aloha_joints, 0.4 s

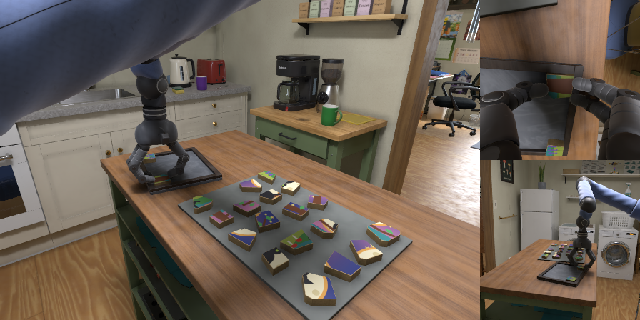R joints 114 8 -106 116 -67 17 31, 569 131 27, -2 1 -100, -97 22 2, 38, tips 0 -31 159, 15 29 160, -15 29 160. Torso joints 581. Base. Camera 259 -584 403, 60 70 -39, 76 -65 0
[1.992, 0.145, -1.857, 2.026, -1.175, 0.291, 0.533, 0.25, 0.000, -0.031, 0.159, 0.015, 0.029, 0.160, -0.015, 0.029, 0.160, 0.581, 0.000, 0.000, 0.000]

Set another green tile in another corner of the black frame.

[1.993, 0.146, -1.857, 2.026, -1.175, 0.291, 0.533, 0.30, 0.000, -0.035, 0.159, 0.015, 0.033, 0.160, -0.015, 0.033, 0.160, 0.581, 0.000, 0.000, 0.000]
